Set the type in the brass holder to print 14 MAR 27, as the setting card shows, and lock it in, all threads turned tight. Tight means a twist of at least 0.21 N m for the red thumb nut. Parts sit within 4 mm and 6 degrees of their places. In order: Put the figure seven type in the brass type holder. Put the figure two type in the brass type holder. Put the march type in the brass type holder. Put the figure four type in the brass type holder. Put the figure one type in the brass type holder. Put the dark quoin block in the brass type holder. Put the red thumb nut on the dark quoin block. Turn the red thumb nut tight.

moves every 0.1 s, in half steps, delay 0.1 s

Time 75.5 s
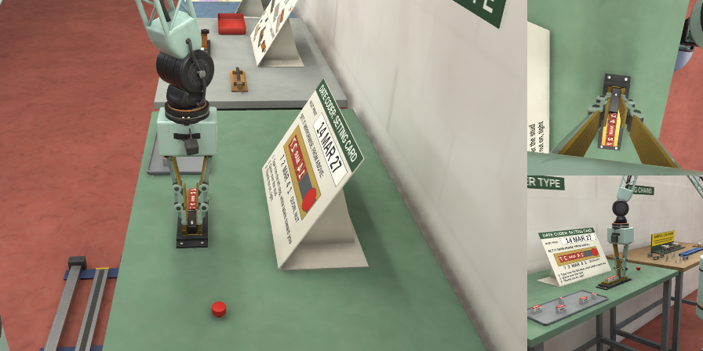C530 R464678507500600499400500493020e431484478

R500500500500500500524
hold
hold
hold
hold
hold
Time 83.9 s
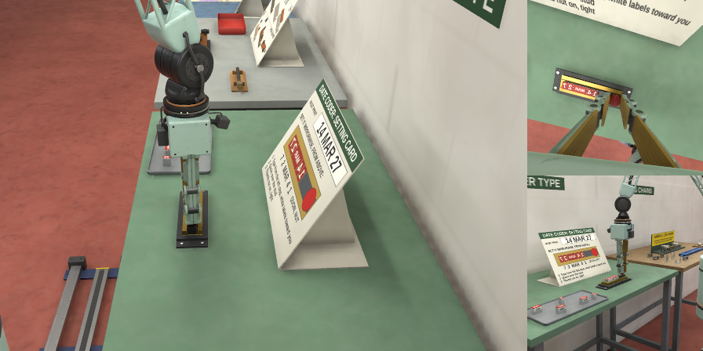C530 R464673503500600500514500401026e429480472

R500500500500580500500
R500500500500582500500
R500500500500582500500
R500500500500580500500
R500500500500580500500
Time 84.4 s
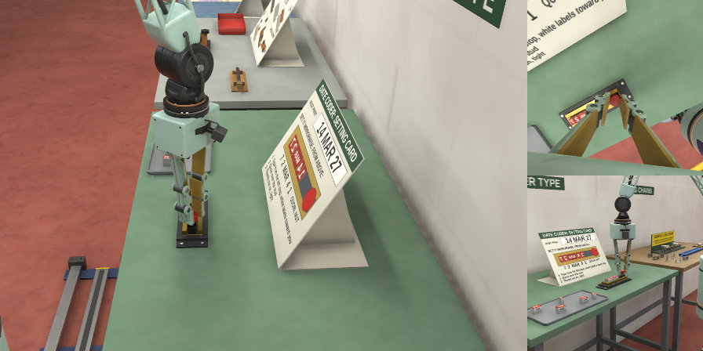C530 R464673503500600500442500419026e429480472

R500500500500582500500
R500500500500582500500
R500500500500580500500
R499500501500580500500
R500500500501582499500
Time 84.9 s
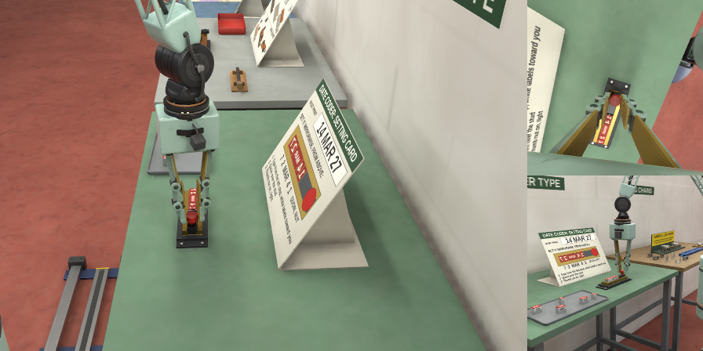C530 R464673503500600499402500482026e429480473

R499500501500582500500
R500500500500580500500
R499500501500580500500
R499500501501582499500
R500500500500582500500
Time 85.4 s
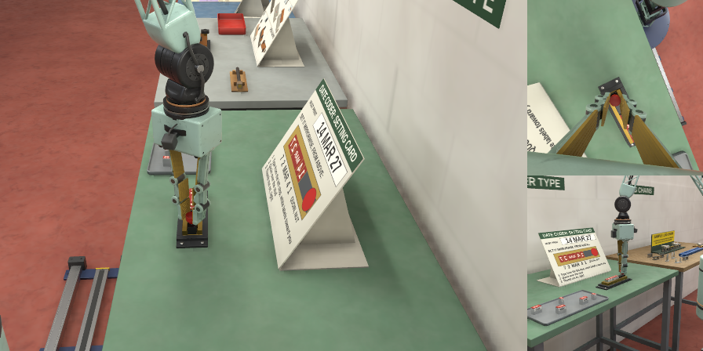C530 R464673503500600500416500555026e429480472

R500500500500582500500
R501500501500580500500
R501500501499580499500
R501500501500580500500
R500500500500582500500
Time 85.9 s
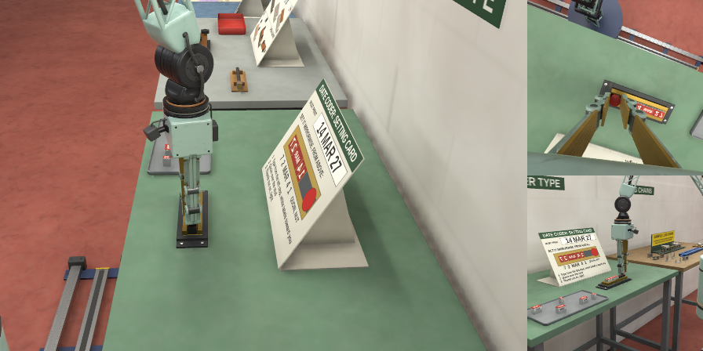C530 R464673503500600500478500598026e429480473

R500500500499582499500
R501500501499580499500
R501500501500580500500
R501500501500582500500
R500500500500582500500
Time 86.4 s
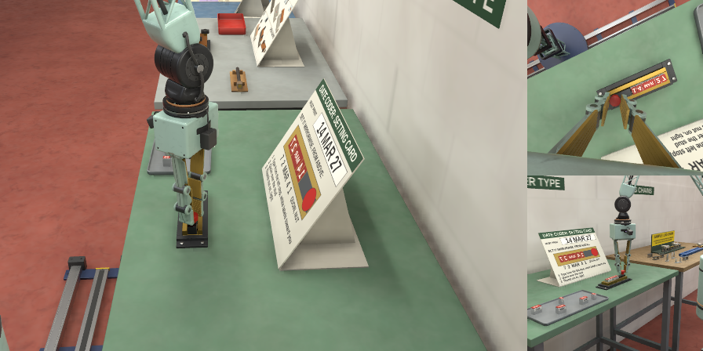C530 R464673503500600500552500586026e429480473

R500500500499580499500
R500500500500580500500
R500500500500582500500
R501500499500582500500
R501500499500580500500
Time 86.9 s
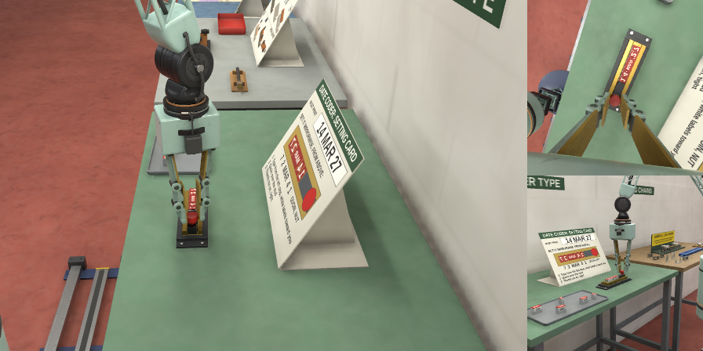C530 R464673503500600500597500525026e429480473

R501500499500580500500
R500500500500582500500
R500500500499578499500
R500500500500550500500
R500500500500518500500
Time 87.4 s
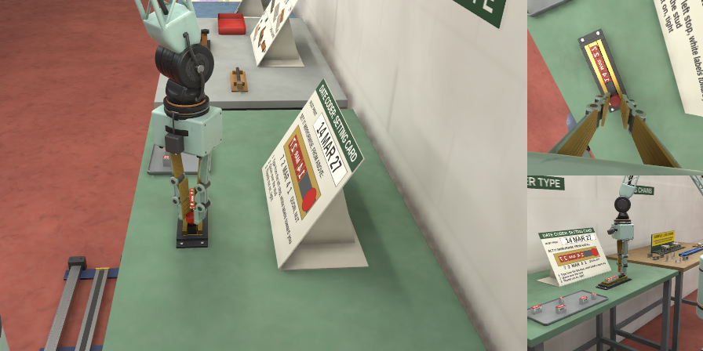C530 R464673503500600500588500452026e429480473

hold
hold
R500500500500500500511
hold
hold
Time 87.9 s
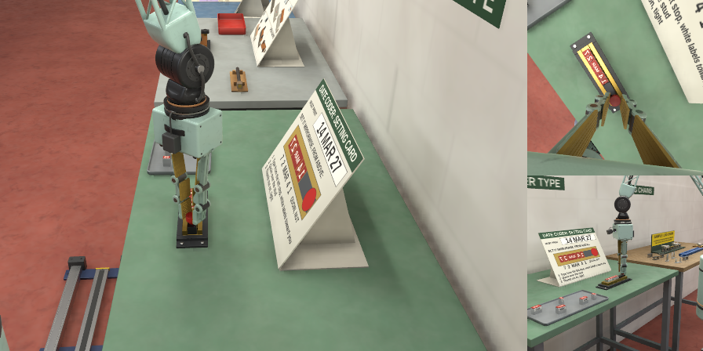C530 R464673503500600500583500445026e429480473

hold
hold
hold
R500500500500486500500
R500500500500452500500
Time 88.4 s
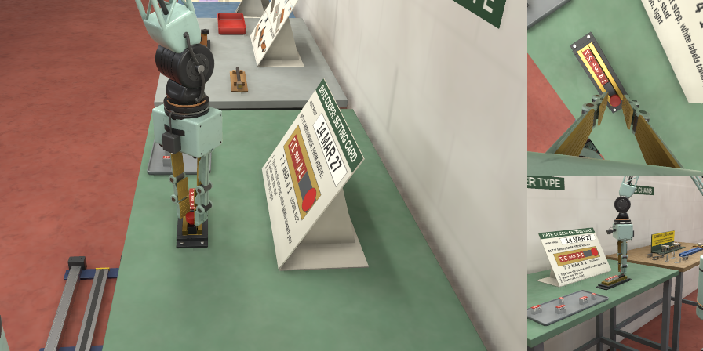C530 R464673503500600500584500445037e429480473

R500500500500426500500
R500500500500418500500
R500500500500418500500
R499500499500418500500
R499500499500418500500
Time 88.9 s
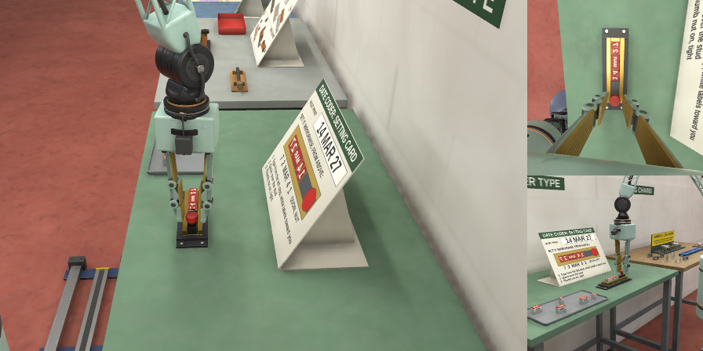C530 R464673503500600500600500504037e429480473

R500500500500418500500
R500500500500418500500
R500500500500418500500
R500500500500418500500
R500500500500418500500
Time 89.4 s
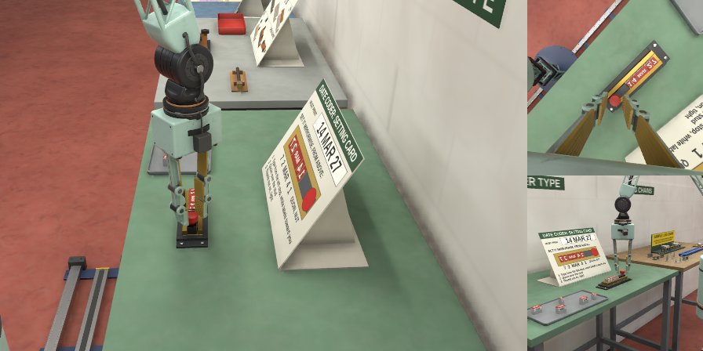C530 R464673503500600500568500573037e429480473

R500500500500420500500
R500500500500420500500
R500500500500418500500
R500500500500418500500
R500500500500418500500
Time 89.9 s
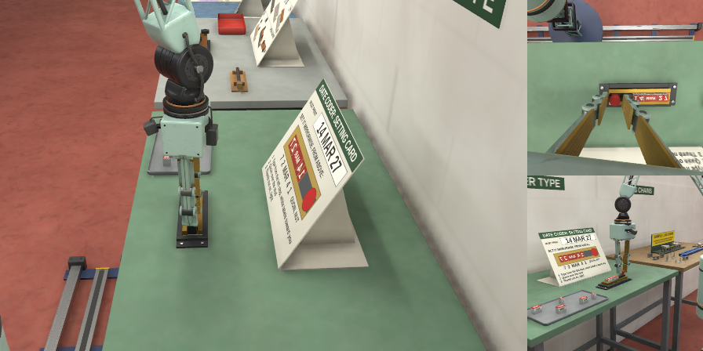C530 R464673503500600500498500600037e429480473

R500500500500418500500
R500500500500418500500
R500500500499418499500
R500500500499418499500
R500500500500418500500
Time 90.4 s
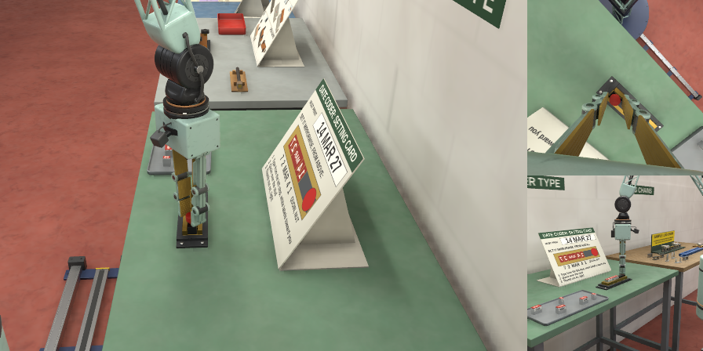C530 R464673503500600500429500570037e429480473

R501500499499420501500
R500500500500420500500
R500500500500418500500
R499500499500418500500
R500500500500418500500
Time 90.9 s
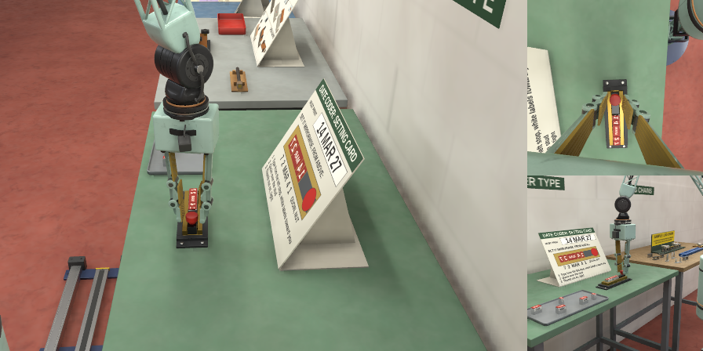C530 R464673503500600500400500500037e429480473

R500500500500418500500
R500500500500418500500
R500500500500418500500
R500500500500418500500
R500500500500420500500
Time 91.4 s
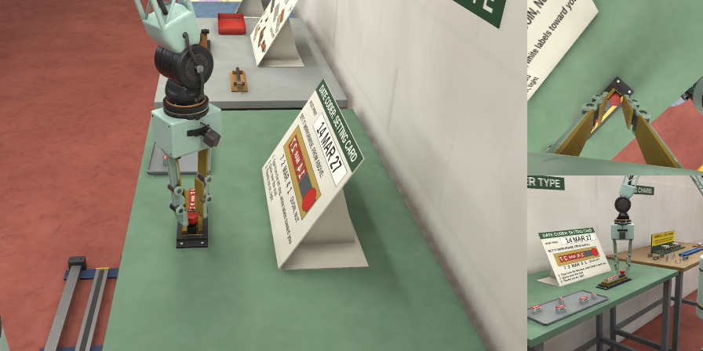C530 R464673503500600500429500430037e429480473

R500500500500420500500
R500500500500418500500
R500500500500440500500
R500500500500472500500
hold
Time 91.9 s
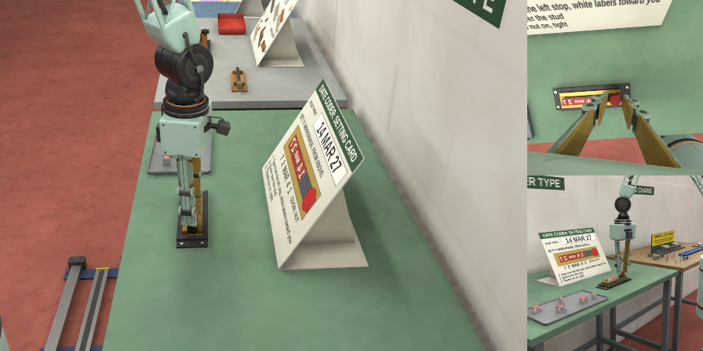C530 R464673503500600500491500400037e429480473

hold
R500500500500502500481
hold
hold
hold
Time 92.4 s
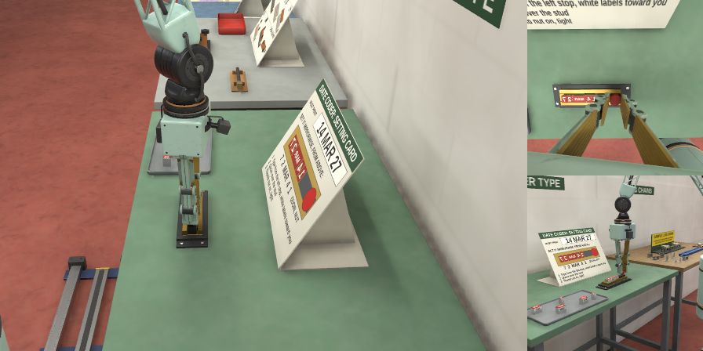C530 R464673503500600500494500400027e429480473

hold
R500500500500522500491
R500500500500556500500
R500500500500576500500
R500500500500582500500
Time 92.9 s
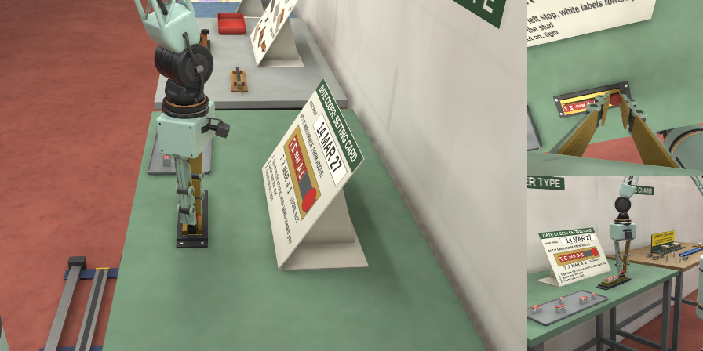C530 R464673503500600500467500405026e429480473

R500500500500582500500
R500500500500582500500
R500500500500582500500
R500500500500582500500
R500500500500582500500
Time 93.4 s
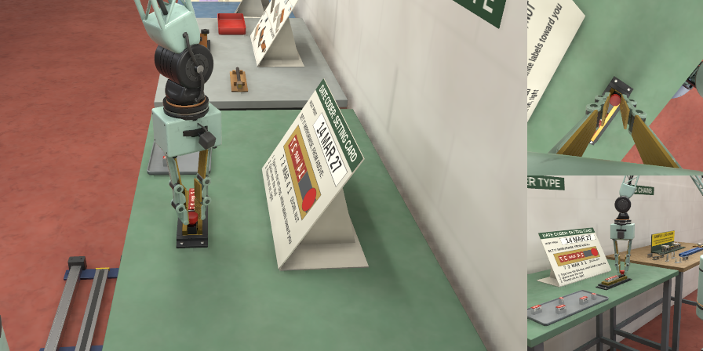C530 R464673503500600500411500455026e429480473

R500500500500582500500
R500500500500582500500
R500500500500582500500
R500500500500582500500
R500500500500582500500
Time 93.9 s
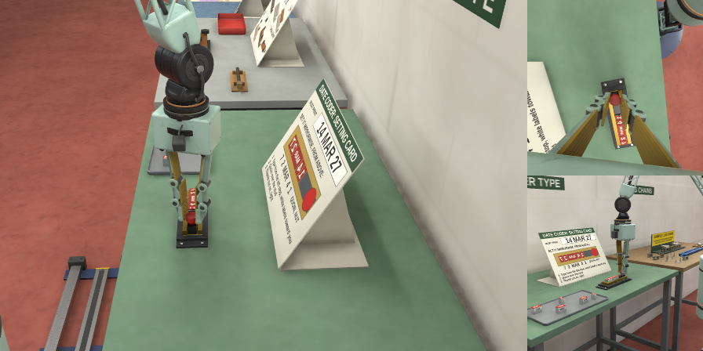C530 R464673503500600500405500531026e429480473

R500500500500582500500
R500500500500582500500
R500500500500582500500
R500500500500582500500
R500500500500582500500
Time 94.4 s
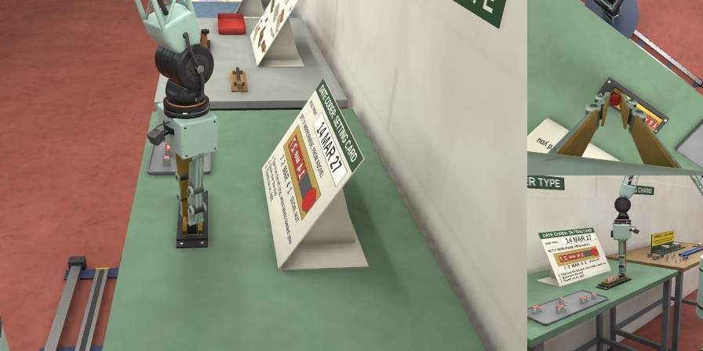C530 R464673503500600500454500589026e429480473

R500500500500582500500
R500500500500582500500
R500500500500582500500
R500500500500582500500
R500500500500582500500
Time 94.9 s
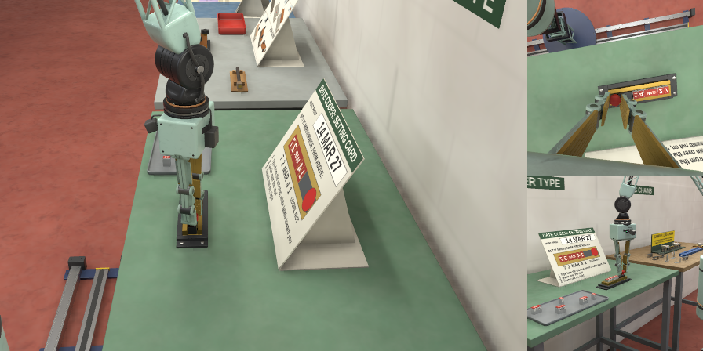C530 R464673503500600500529500596026e429480473

R500500500500582500500
R500500500500582500500
R500500500500568500500
R500500500500546500500
R500500500500530500500
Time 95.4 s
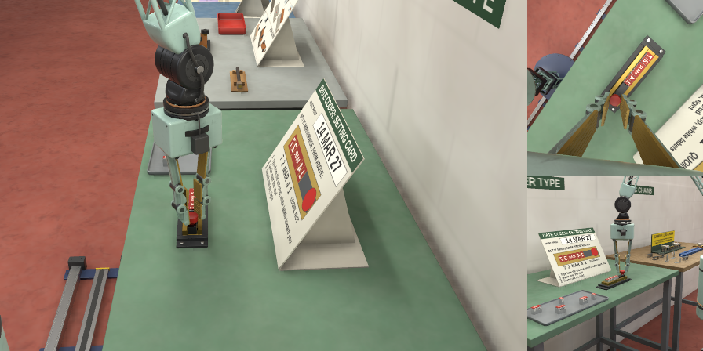C530 R464673503500600500584500554026e429480473

R500500500500526500500
R500500500500526500500
R500500500500528500500
R500500500500528500500
R500500500500528500500
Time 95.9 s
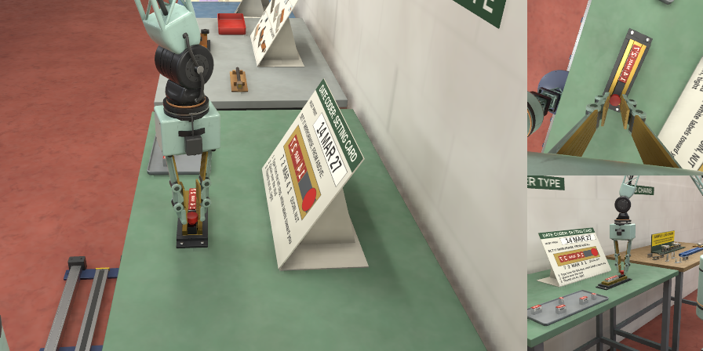C530 R464673503500600500595500531026e429480473

R500500500500542500500
R500500500500564500500
R500500500500578500500
R500500500500582500500
R500500500500582500500
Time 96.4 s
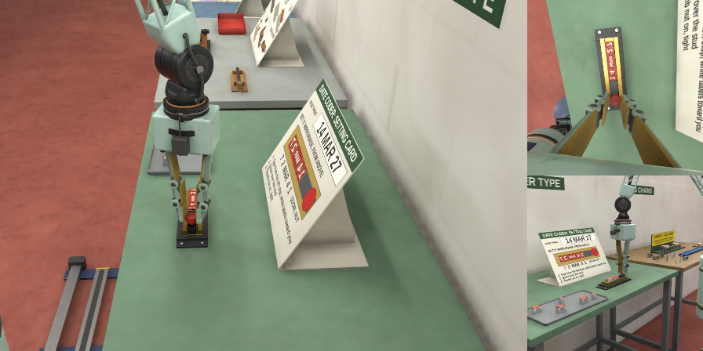C530 R464673503500600500597500477026e429480473

R500500500500564500500
R500500500500532500500
hold
hold
R500500500500500500511
hold
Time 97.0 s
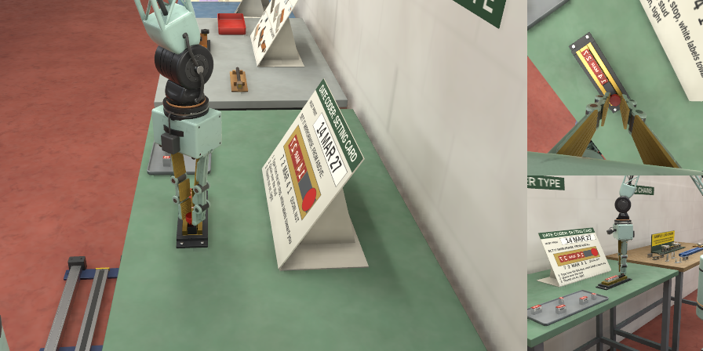C530 R464673503500600500582500443026e429480473

hold
hold
R500500500500494500500
R500500500500464500500
R500500500500434500500
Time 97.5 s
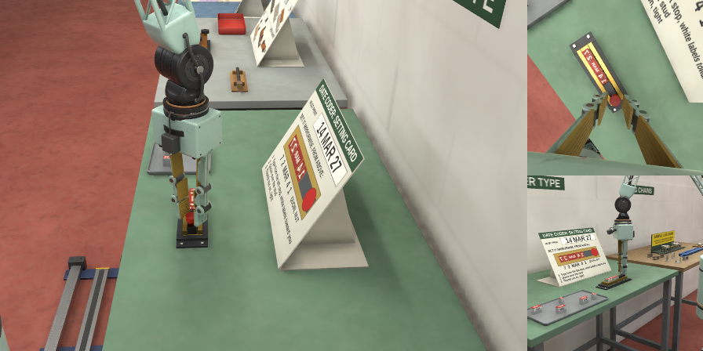C530 R464673503500600500585500447037e429480473

R500500500500420500500
R500500500500418500500
R500500500500418500500
R500500500500418500500
R500500500500418500500
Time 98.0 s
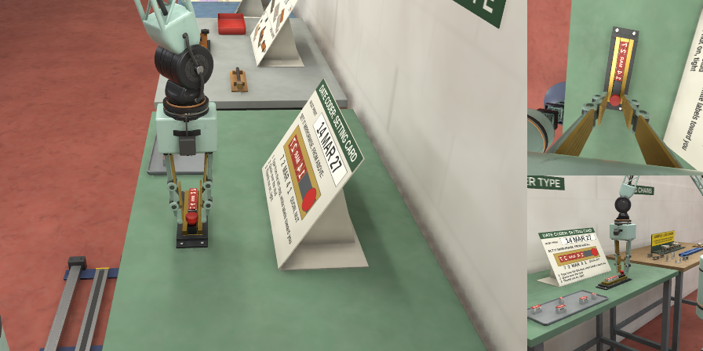C530 R464673503500600500598500519037e429480473

R500500500500418500500
R500500500500418500500
R500500500500418500500
R500500500500418500500
R500500500500418500500
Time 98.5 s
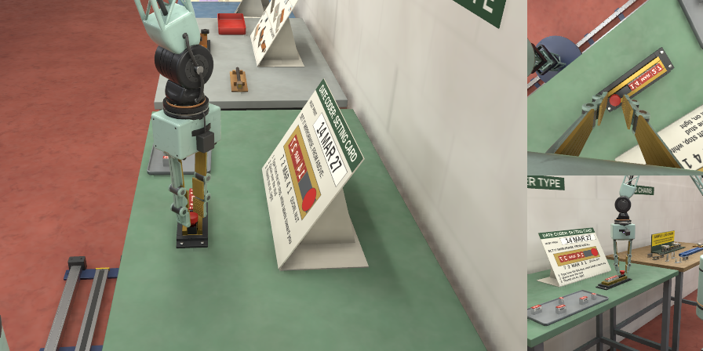C530 R464673503500600500557500582037e429480473

R500500500500418500500
R500500500500418500500
R500500500499418499500
R500500500499418499500
R500500500500418500500
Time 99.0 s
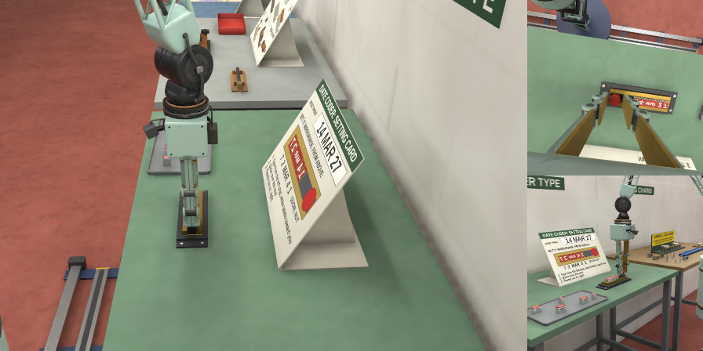C530 R464673503500600500482500598037e429480473

R500500500499420501500
R500500500500420500500
R500500500500418500500
R501500499500418500500
R500500500500418500500
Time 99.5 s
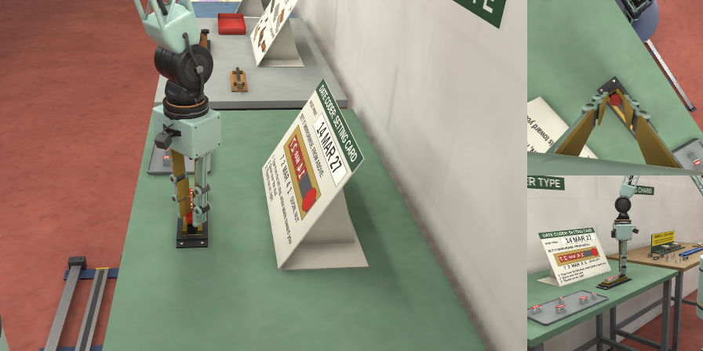C530 R464673503500600500419500558037e429480473

R500500500500418500500
R500500500500418500500
R500500500500418500500
R500500500500420500500
R500500500500420500500
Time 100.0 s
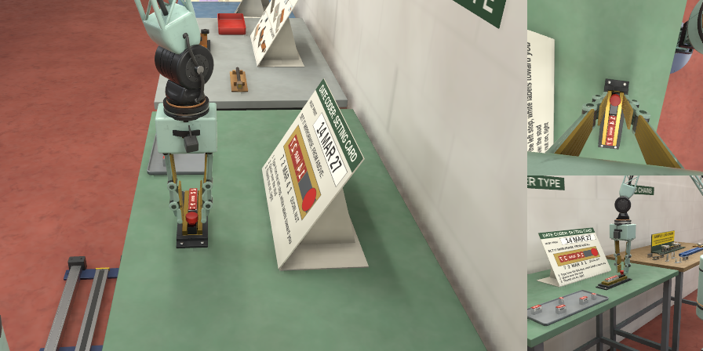C530 R464673503500600500401500485037e429480473

R500500500500418500500
R500500500500418500500
R500500500500418500500
R500500500500418500500
R500500500500418500500
